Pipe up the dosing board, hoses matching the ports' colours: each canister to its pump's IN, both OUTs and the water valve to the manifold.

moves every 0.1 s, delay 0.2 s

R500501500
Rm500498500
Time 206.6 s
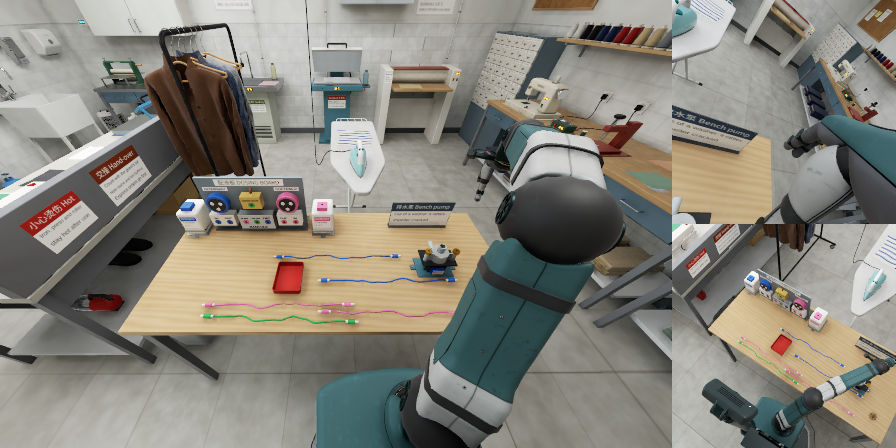C543 R615601400499600500551500586096t515488623i521606624m504606625e560541297

Ri498500500m500481499
Ri496500500m500456485
Ri495500500m501445462
Rm502460457
Ri498500500m502483470
hold
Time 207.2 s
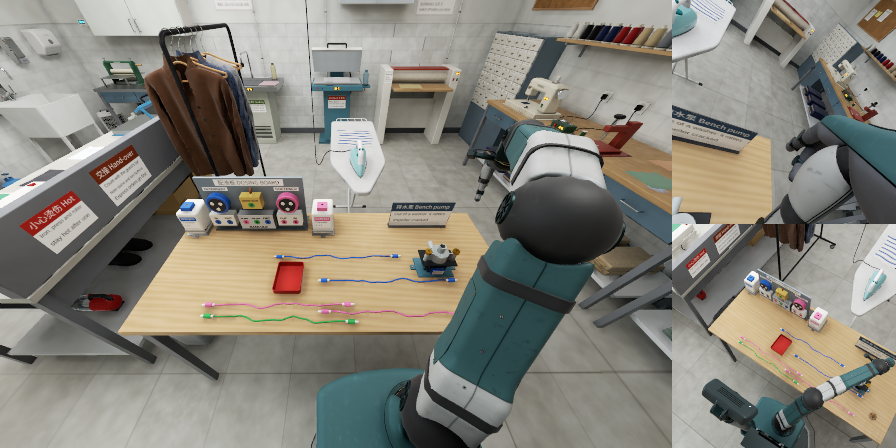C543 R615601400499600500551500586073t515488623i516604624m505547591e560541297

Rm500499494
Rm500500495
R500499500
R500493500e500492500
R500485500e500483500
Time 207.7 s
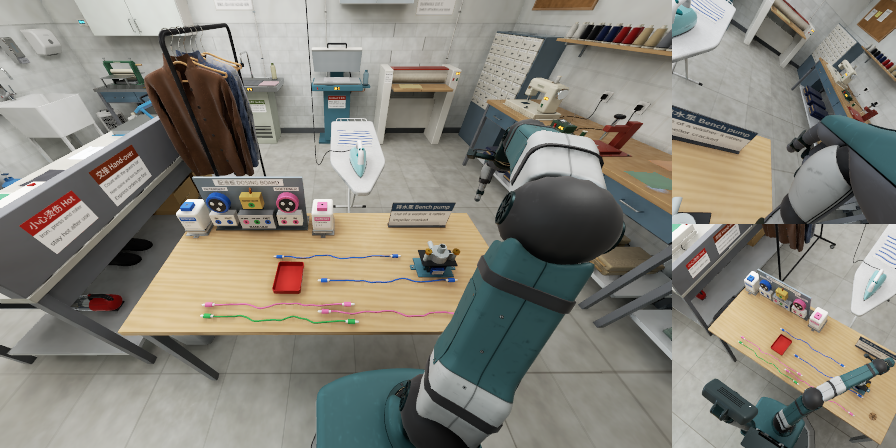C543 R615601400499600500551500586072t515488623i516605624m506544575e560541297

R500477500e500477500
R500473500e500477500
R500474500e500478500
R500478500e500478500
R500480500e500478500
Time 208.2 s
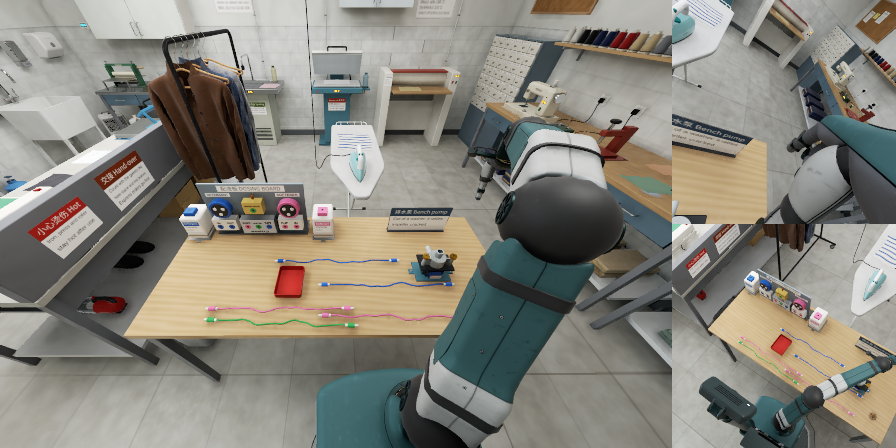C543 R615599400499600500551500586072t515488623i516605624m506544574e560541297

R500479500e500478500
R500480500e500478500
R500479500e500478500
R500481500e500478500
R500485500e500478500
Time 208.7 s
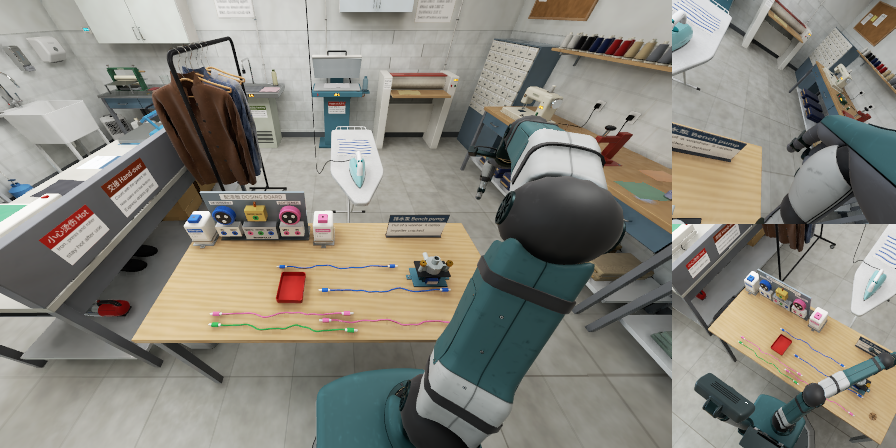C543 R615599400499600500551500586072t515488623i516605624m506544574e560541297

Re500486500
R500499500
hold
hold
hold
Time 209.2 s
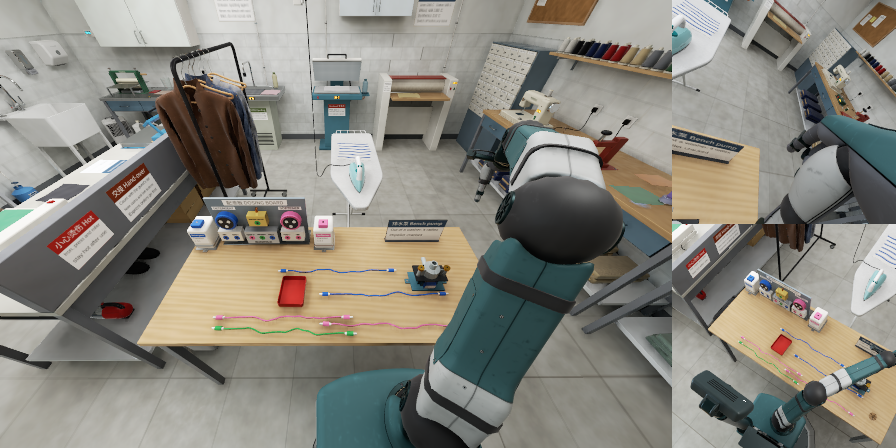C543 R615602400499600500551500586072t515488623i516606624m506544574e560541297

hold
B500500503
B500500508
B500500516
B500500524
B500500532
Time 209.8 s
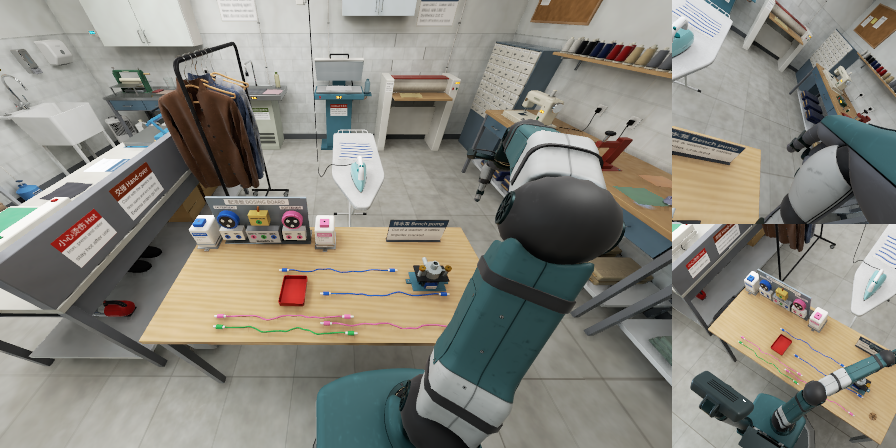C543 R615601400499600500551500586072t515488623i516606624m506544574e560541297

R499501500 B500500539
B500500545
R499500500 B500500551
B500500557
B500500563
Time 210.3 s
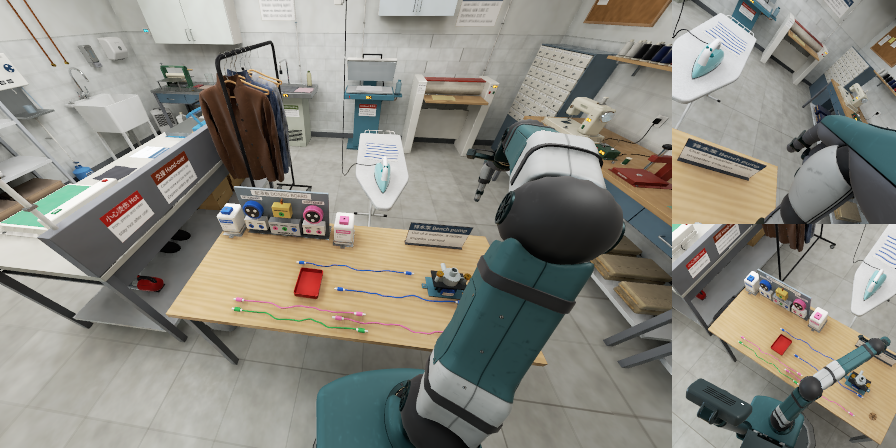C543 R615601400499600500551500586072t515488623i516606624m506544574e560541296

R499501500 B500500569
B500500573
B500500577
B500500581
B500500583
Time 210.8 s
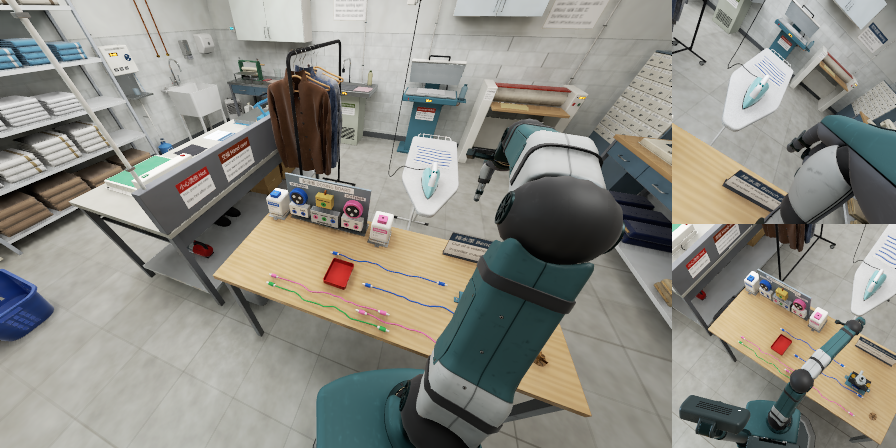C543 R614601400499600500550500586072t515488623i516606624m506544574e561541296

R500501501 B500500586
B500500587
B500500589
B500500590
B500500589
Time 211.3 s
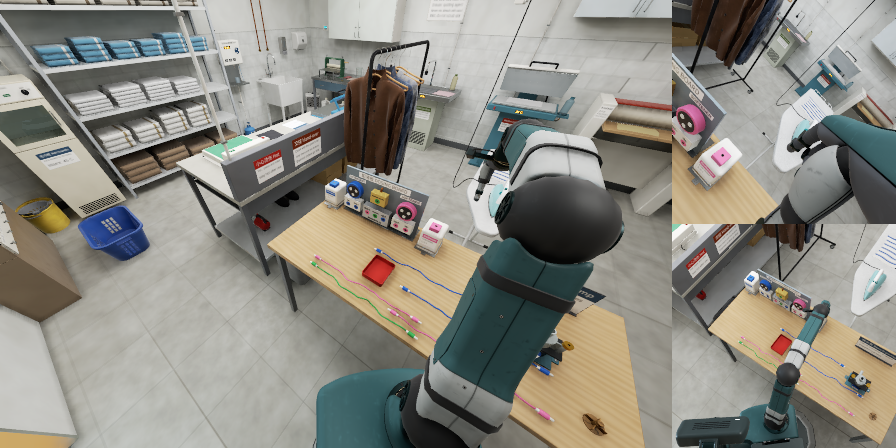C543 R614601401499600500550500586072t515488623i516606624m506544574e560541297

B500500588
B500500586
B500500584
B500500581
B500500578
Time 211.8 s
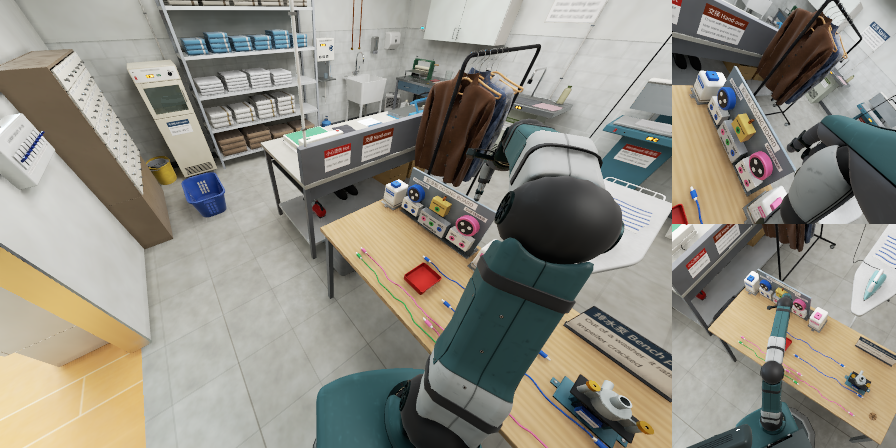C543 R614601401499600500550500586072t515488623i516606624m506544574e560541297

B500500574
B500500570
B500500564
B500500559
R500501499 B500500553
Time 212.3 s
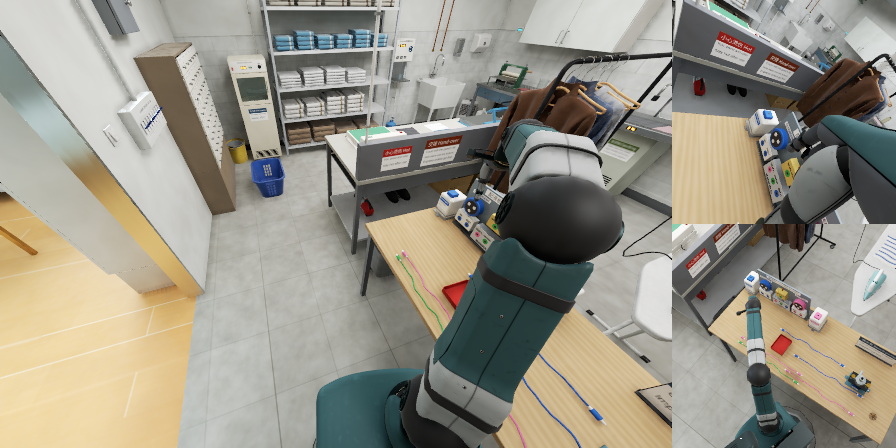C543 R614601401499600500550500586072t515488623i516606624m506544574e560541297

B500500546
B500500539
B500500533
R501501500 B500500526
B500500518
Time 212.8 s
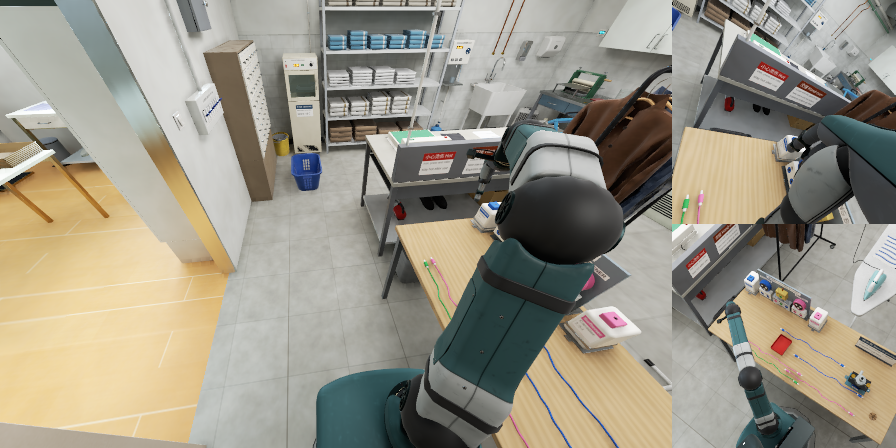C543 R615601400499600500551500586072t515488623i516606624m506544574e560541297

R501501500 B500500510
R501501500 B501500504
B506500500
B514500499
B523500499
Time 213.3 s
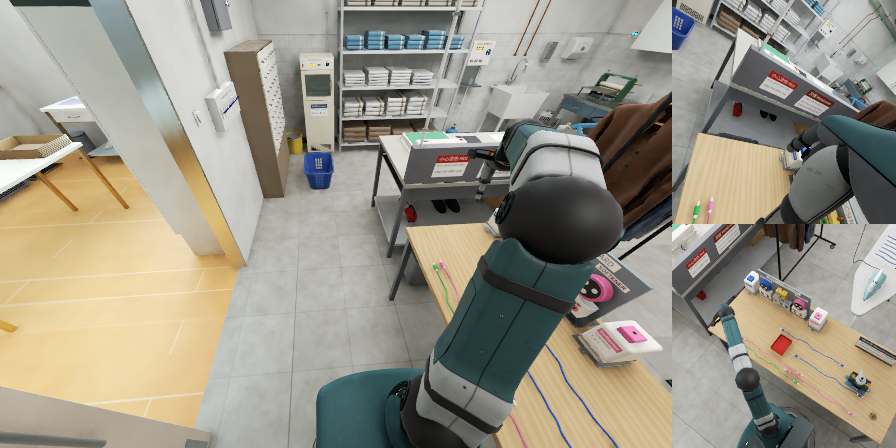C543 R615601400499600500551500586072t515488623i516606624m506544574e560541297

B531500499
B539500499
B546500500
B553500500
B559500499
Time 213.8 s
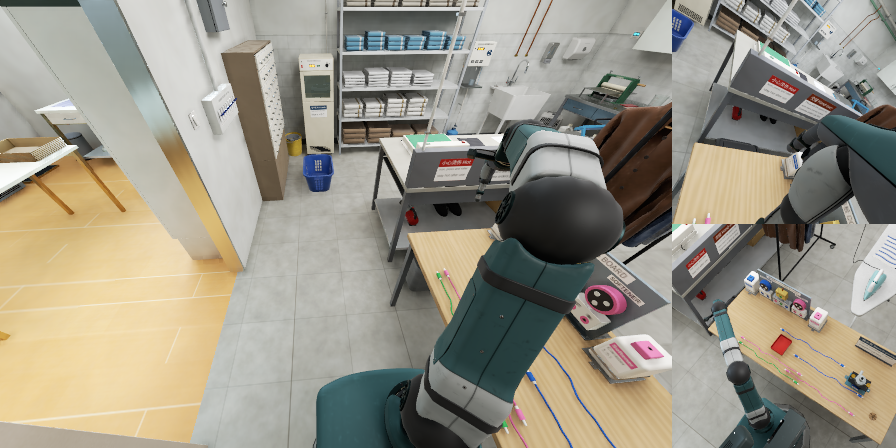C543 R615601400499600500551500586072t515488623i516605624m506544574e560541295

B564500499
B568500499
B571500499
B574500499
B575500500
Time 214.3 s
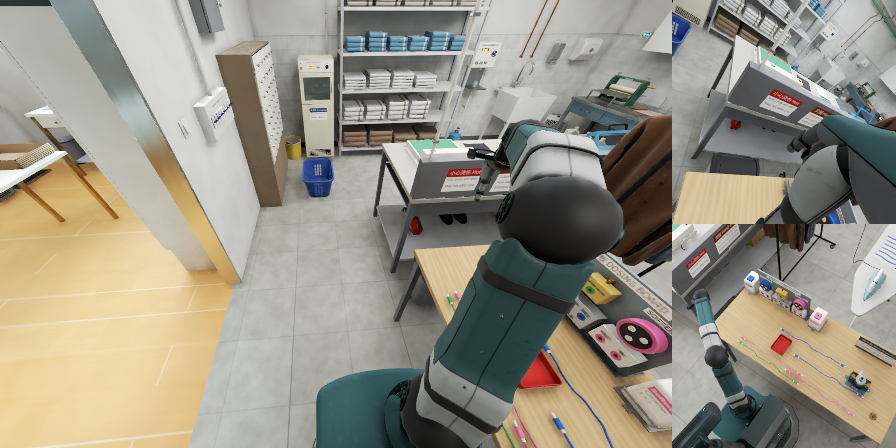C543 R615601400499600500551500586072t515488623i516605624m506544574e560541293

B575500500
B573500499
B572500499
B570500499
B566500499
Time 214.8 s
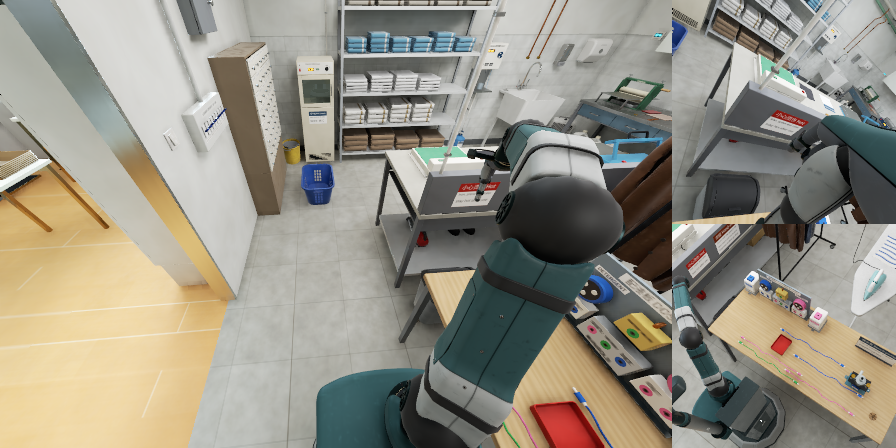C543 R615601400499600500551500586072t515488623i516606624m506544574e560541297

B561500499
B555500500
B549500500
B542500500
B535500499
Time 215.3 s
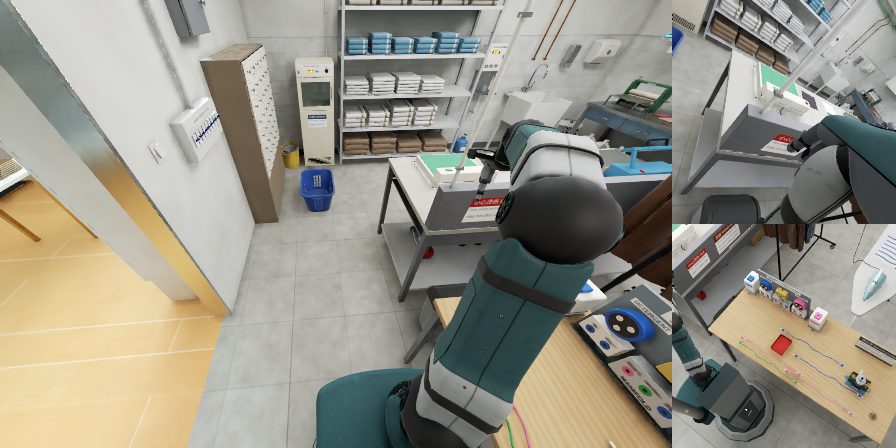C543 R615601400499600500551500586072t515488623i516606624m506544574e560541297

B526500499
B518500500
B509500500
B503500498
B500500492
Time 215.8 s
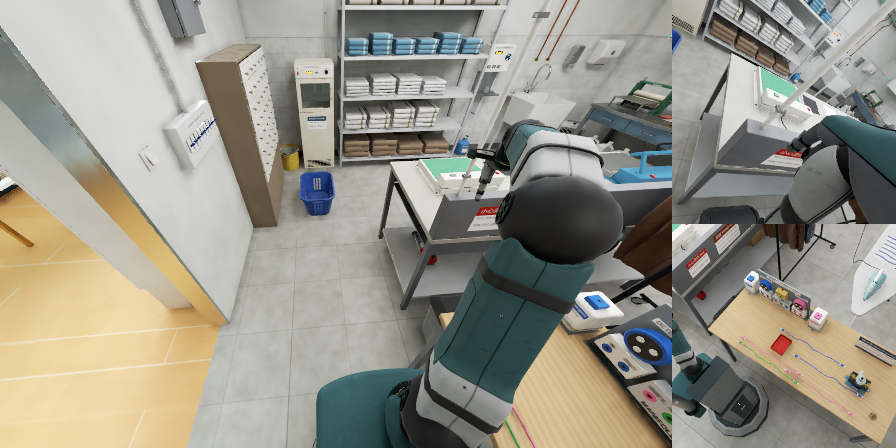C543 R615601400499600500551500586072t515488623i516606624m506544574e560541296

B500500483
B500500474
R501501500 B500500466
B500500458
B500500450
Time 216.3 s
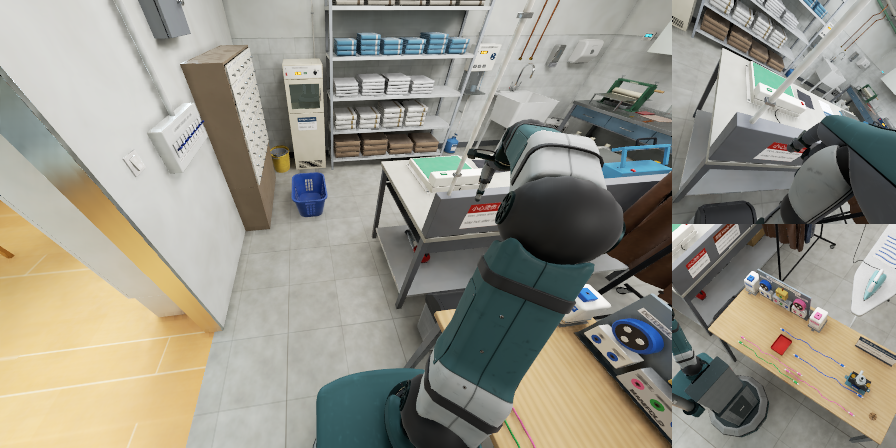C543 R615601400500600500551500586072t515488623i516606624m506544574e559541297

B500500443
B500500437
R501501500 B500500430
B500500426
B500500421
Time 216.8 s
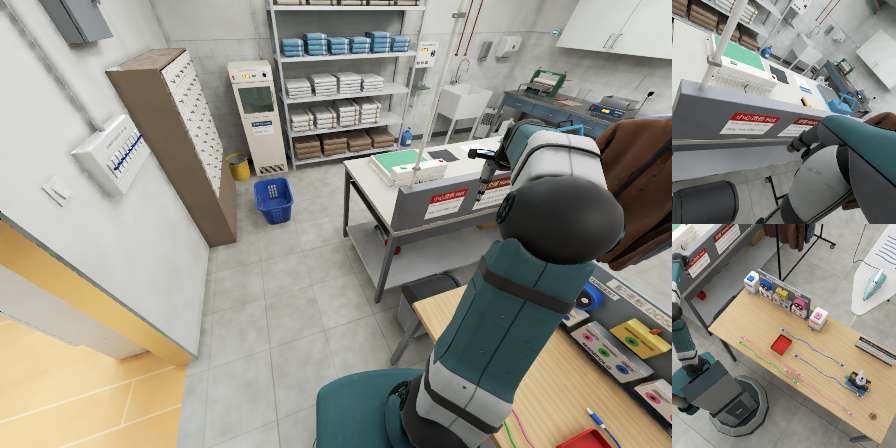C543 R615601400500600500551500586072t515488623i516606624m506544574e560541297

B500500418
R500501499 B500500415
R501501499 B500500414
B500500413
B500500412
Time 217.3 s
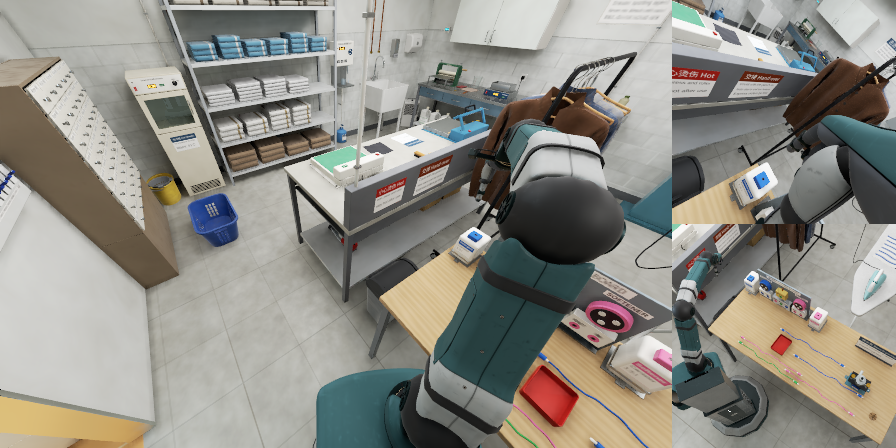C543 R615601400500600500551500586072t515488623i516606624m506544574e560541297

B500500413
B500500415
B500500418
B500500421
B500500426
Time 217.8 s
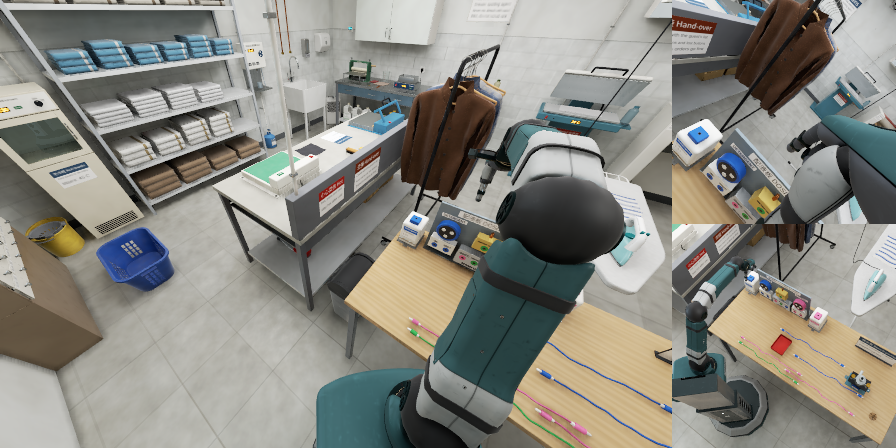C543 R615601400500600500551500586072t515488623i516606624m506544574e560541297

R500501500 B500500431
B500500437
B500500443
B500500450
R499501500 B500500458
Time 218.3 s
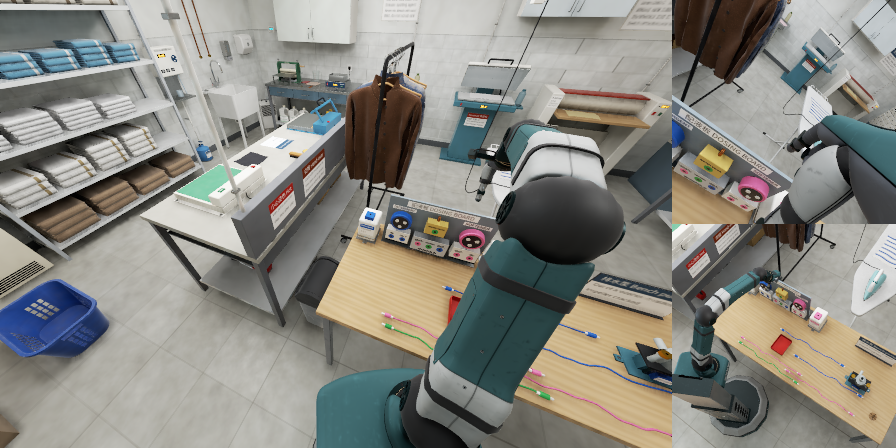C543 R615601400500600500551500586072t515488623i516606624m506544574e559541297

B500500466
B500500474
B500500482
R499501500 B500500491
hold
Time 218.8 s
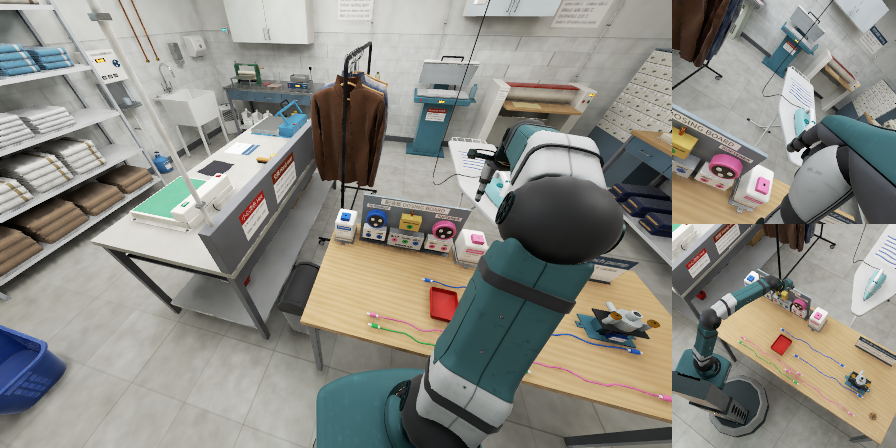C543 R615601400499600500551500586072t515488623i516606624m506544574e559541297

hold
hold
hold
R507515501500499498500t500508502i500493502
R513530502499497496500t500512501i500489501
R519543501499496495500t500512501i500487501
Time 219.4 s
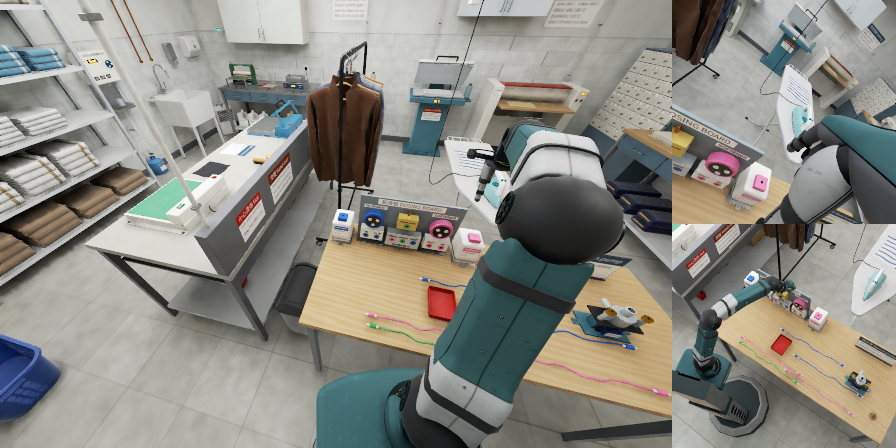C543 R615601400499600500551500586072t515488623i516606624m506544574e560541297

R522548500499496494500t500511500i500488500
R523552496499495493500t500511500i500488500
R523553494498495493500t500511500i500488500
R522554492498495493500t500511500i500488500
R521554490499495492500t500510500i500488500
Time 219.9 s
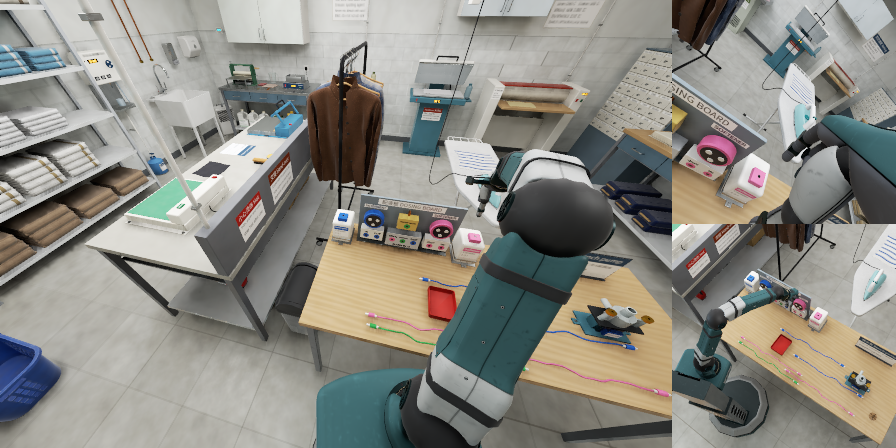C543 R626624400510600498544497590042t515507625i516584626m506544574e566546303

R519553486499495492500t500509500i500495500
R517554483498495492500t500509500i500495500
R516554480497495492500t500500499i500496499
R515554479497495492500t500504499i500490499m500500497
R513552476497495492500t500501500i500499500m500500499
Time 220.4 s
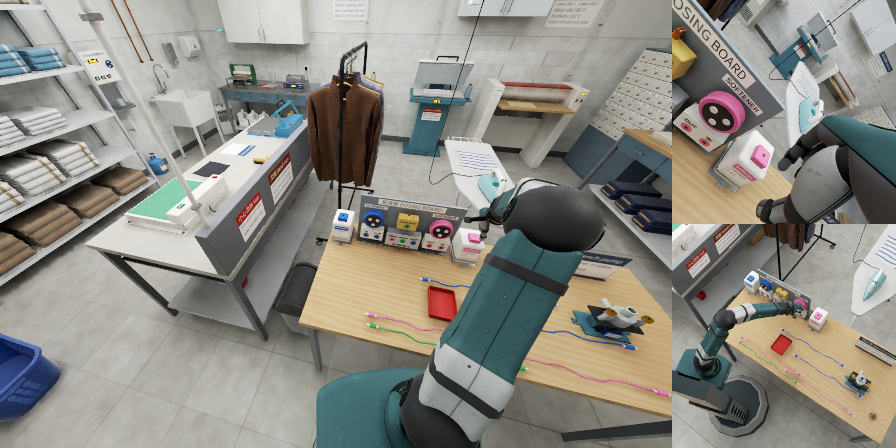C543 R635649394522598497536495593023t515520625i516573626m506543574e572551307

R510551474497495492500t500505500i500498500
R508550472497495492500t500500501i500501500m500500502
R507550470497495492500t500504499i500496499m500501500
R506550467497496492500t500501500i499502500m500500501
R504549465496496492500
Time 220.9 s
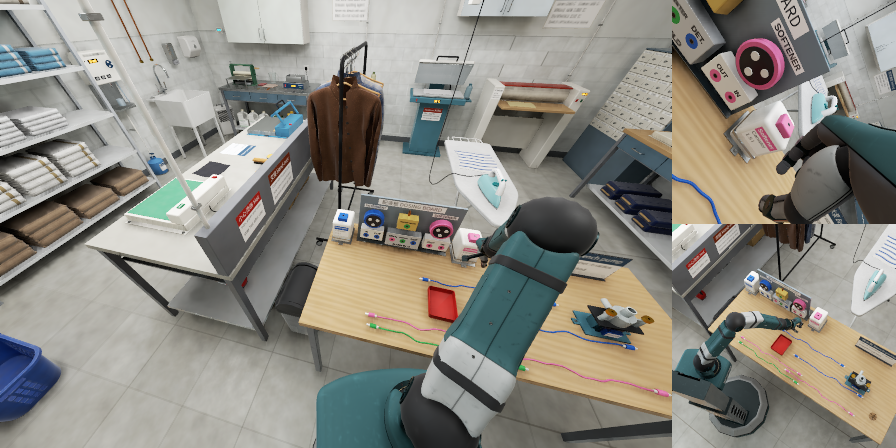C543 R641675382536593494527496596017t515524624i516567625m506543573e581560312

R503547464496496492500
R503546464496497492500t500499500
R504544469497499494500
R506541474498501496500
R506534481499502498500
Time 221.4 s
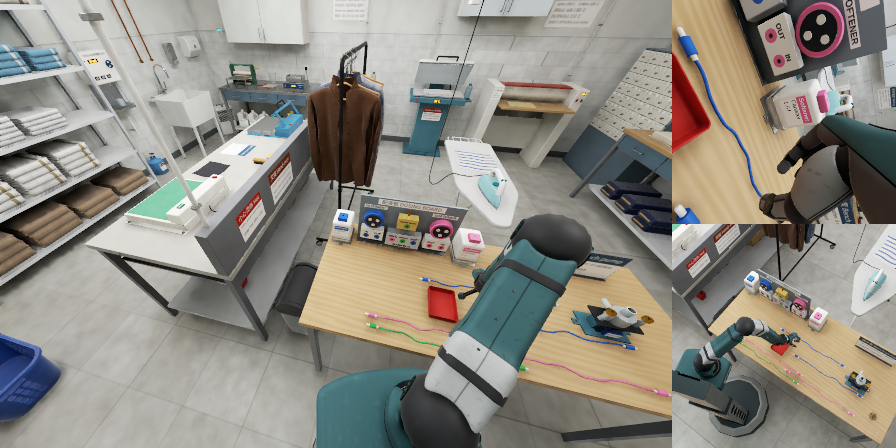C543 R644701363550586491519499598017t515525624i515569625m506543574e593574315

R506526487
R504515494500502500500
hold
hold
hold
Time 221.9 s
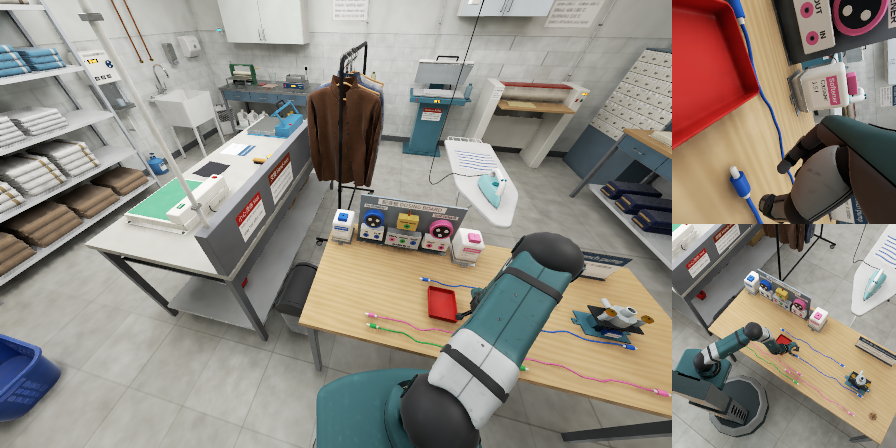C543 R646714355552585489522500598017t515524624i515569625m506543574e598583316

R502509500
R504517500
R505521500
R505521500
R504519500
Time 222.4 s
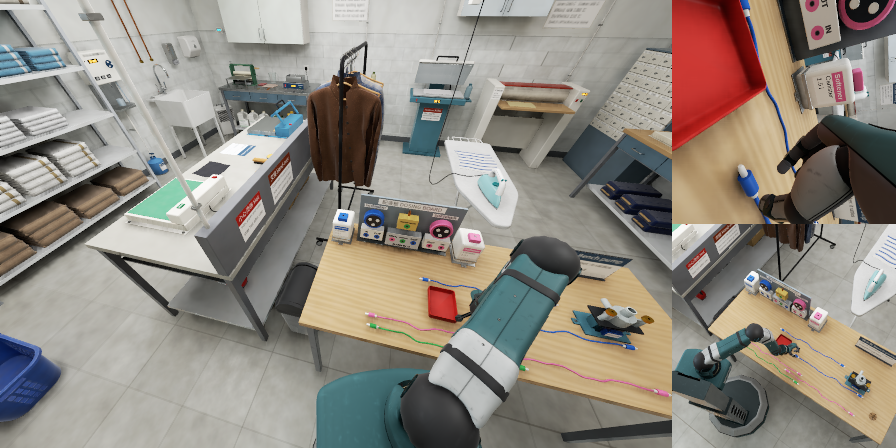C543 R647719355552585488522500598017t515524624i515569625m506543574e599586317

R503516500500501500500
R501512499
R500509500
R500505500
hold
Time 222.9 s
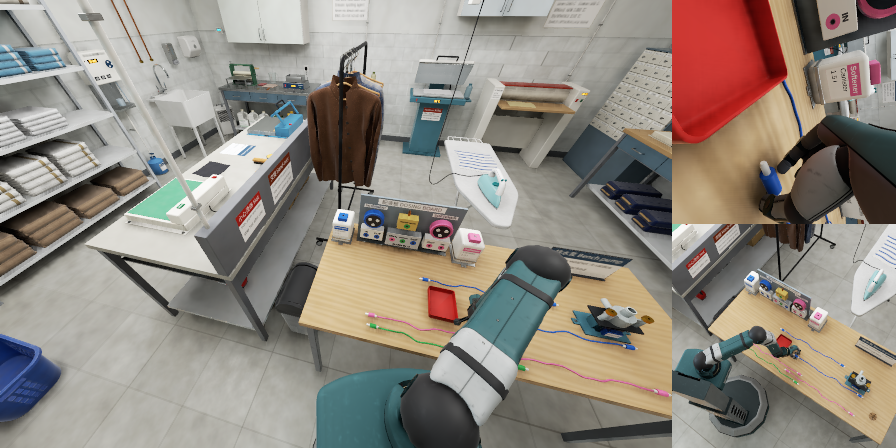C543 R649726355552585488523500597017t514524624i515569625m506543574e602595318

hold
R499502500
R499501499
Rt502500501i501500501
R499501500
R499501500
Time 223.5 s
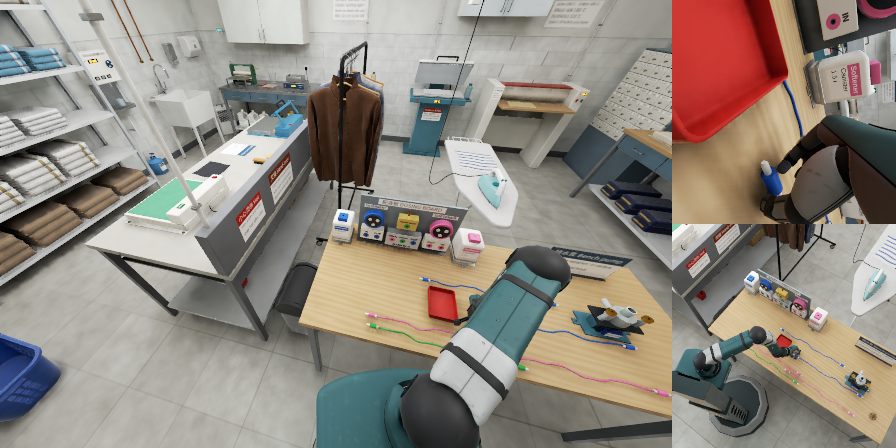C543 R649726355552585488523500597017t514525624i515569625m506543574e602594318

hold
Rt501506500i500493500
Rt500506500
R499502501t500507499i500492499
Rt500506499i501492499
Rt500505500i501493500
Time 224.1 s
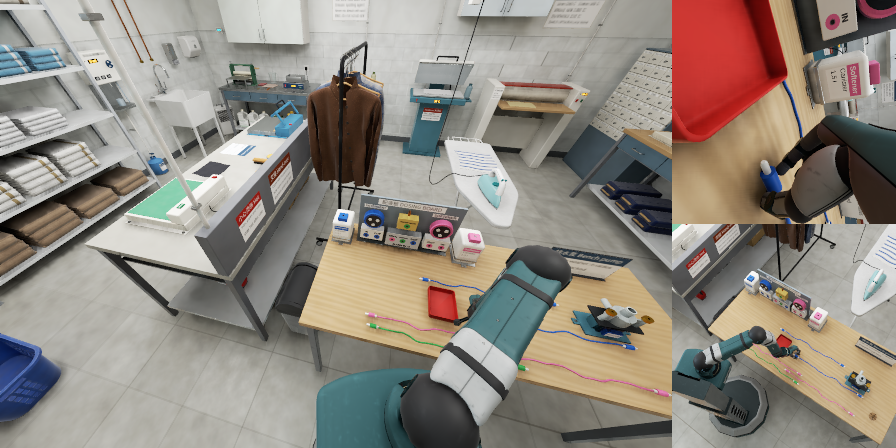C543 R649726355552585488523500597011t515528625i515565626m506543574e602594318

R499501500500500500500t500501500i500496500
Rt501502499i501495498m500500499
Rt501507497i501492496m500500497
Rt501509497i501492497
Rt501506499i501496499m500500497
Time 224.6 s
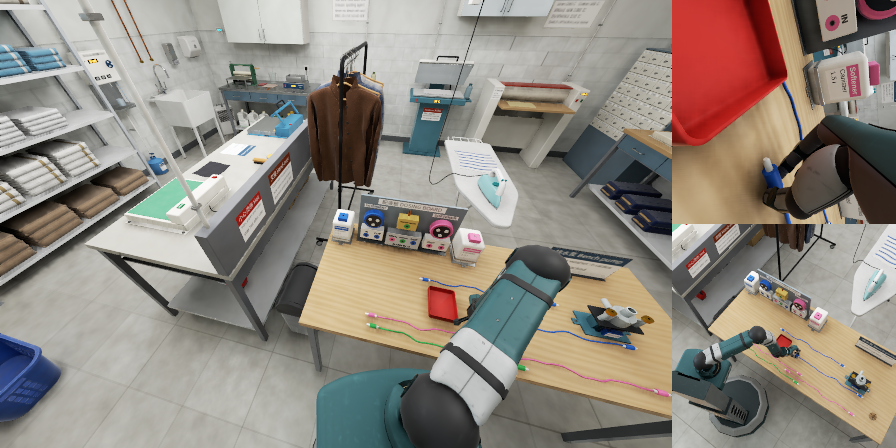C543 R649726355552585488523500597006t515531625i515560626m506543574e602594318

Rt500504499i500497499m500500497
Rm500500497
Rm500500497
Rt501504499
hold
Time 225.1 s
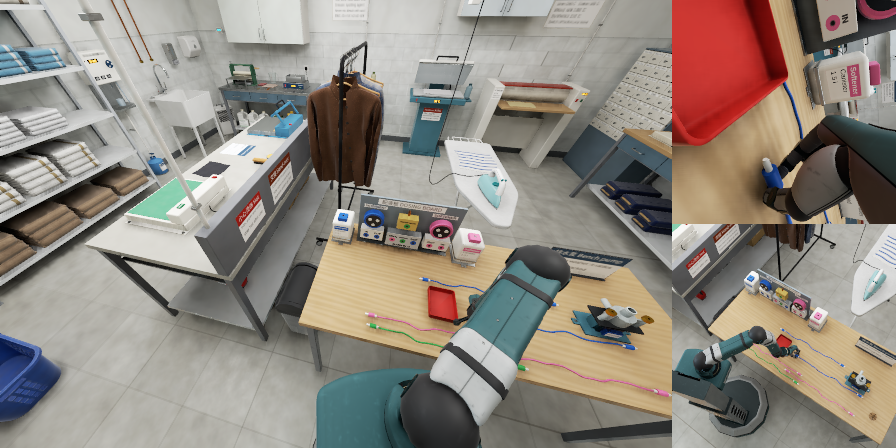C543 R649726355552585488523500597005t515532624i516560625m507544569e602594318

R500502500
hold
R500502499t501505499m500500499
Rt501504499
Rt501505499i501495499
Rt501506498i501494498m500500499
R501502501501502503500m500501498
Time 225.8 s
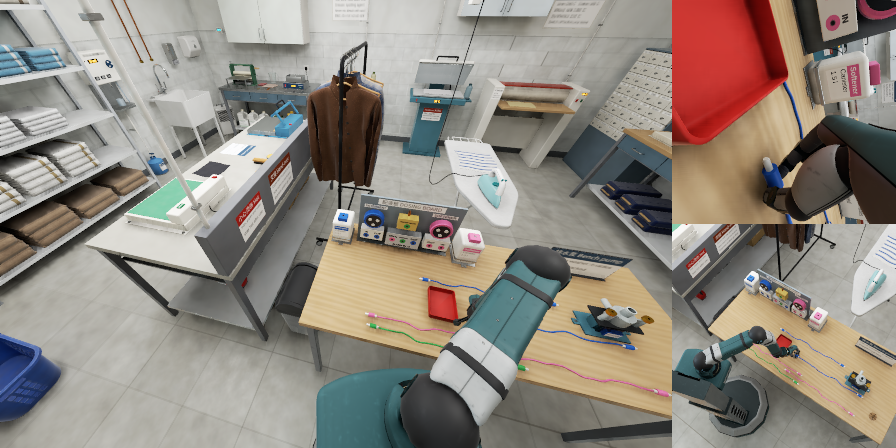C543 R649726355552585488523500597005t515532624i516560625m507544567e602594318

R503503502502506507500
R504503504503510511500
R504503505504512513500t501505499i500496499
R504503506505514513500i500498500
R504504506506514512500m500499501
